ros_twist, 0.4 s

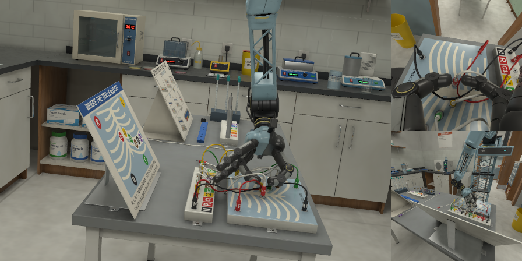R 518 -63 867, 13 76 -63, 99 -13 5, 16, tips 0 -21 158, 30 124 157, 0 19 160, -30 125 157. Camera 908 1138 1298, -15 -96 -24, -99 13 9

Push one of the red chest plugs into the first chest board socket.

twist: {linear: {x: 0.000, y: 0.000, z: 0.000}, angular: {x: 0.00, y: 0.00, z: 0.00}}
gripper: {position: 0.010}
thumb: {thumb_x: 0.000, thumb_y: 0.008, thumb_z: 0.000}
index: {index_x: 0.000, index_y: 0.000, index_z: 0.000}
middle: {middle_x: 0.000, middle_y: -0.011, middle_z: -0.001}
ring: {ring_x: 0.000, ring_y: 0.000, ring_z: 0.000}
